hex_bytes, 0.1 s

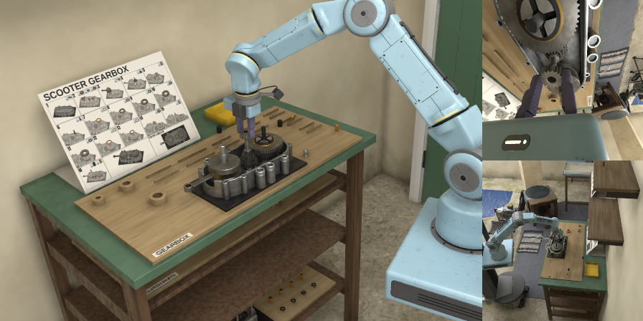R -29 695 1357, -1 100 0, 68 0 -73, 32. Camera 847, -4 50 87, 100 8 0

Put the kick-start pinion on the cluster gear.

8027FD81A800800800B08
